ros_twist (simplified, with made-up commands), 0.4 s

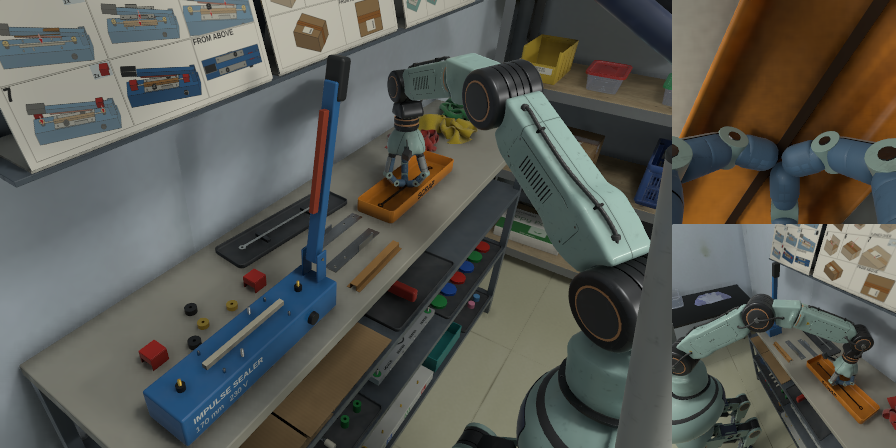R 492 -342 853, -11 6 -99, 99 0 -11, 3, tips 0 -13 134, 6 4 132, -6 4 132. Base. Camera 4 665 1489, 47 -68 -57, -82 -58 1

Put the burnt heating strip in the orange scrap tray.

twist: {linear: {x: 0.000, y: 0.000, z: 0.000}, angular: {x: 0.00, y: 0.00, z: 0.00}}
gripper: {position: 0.013}
thumb: {thumb_x: 0.000, thumb_y: -0.017, thumb_z: 0.004}
index: {index_x: 0.027, index_y: 0.015, index_z: 0.008}
middle: {middle_x: -0.026, middle_y: 0.013, middle_z: 0.007}
cmd_vel: {linear: {x: 0.000, y: 0.000}, angular: {z: 0.000}}
